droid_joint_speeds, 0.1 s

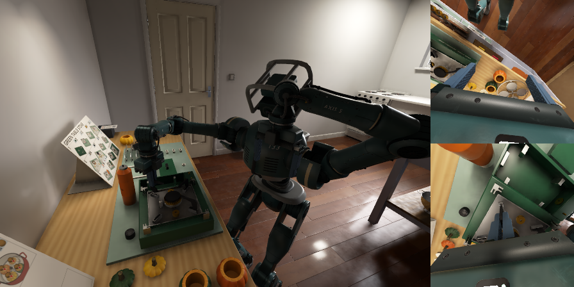R joints 101 37 -85 80 -83 103 111, 527 -214 149, -1 0 -100, -92 -38 0, 4. L joints 155 42 -110 106 142 -102 62, 309 171 327, 0 0 -100, 0 100 0, 110. Torso joints 313. Base. Camera 777 419 618, -62 -67 -42, -74 67 2

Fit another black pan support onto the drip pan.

[-0.02, 0.00, -0.01, 0.02, -0.01, -0.02, 0.02, 1.00, 0.00, 0.01, 0.00, 0.00, 0.00, 0.00, 0.00, 0.00, 0.000, 0.000, 0.000, 0.00]
